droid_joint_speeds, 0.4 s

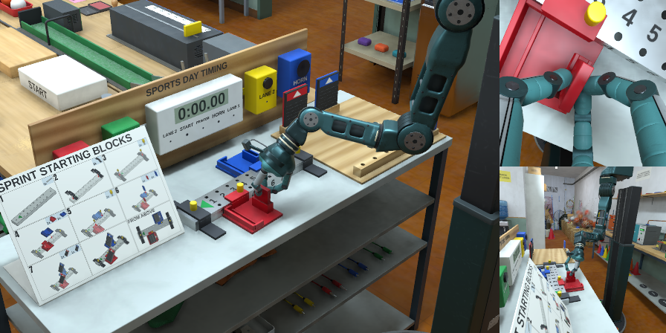R joints -41 4 97 27 -62 113, 396 299 69, 35 8 -93, 10 -99 -5, 8, tips 0 -21 152, 7 4 147, -7 4 148. Torso joints 828. Base. Camera -809 1355 1132, 65 -54 -53, -64 -77 0

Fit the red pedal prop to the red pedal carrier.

[0.00, 0.00, 0.00, 0.00, 0.00, 0.00, 0.80, 0.000, -0.027, 0.002, 0.034, 0.023, 0.009, -0.037, 0.023, 0.009, 0.000, 0.000, 0.000, 0.000]
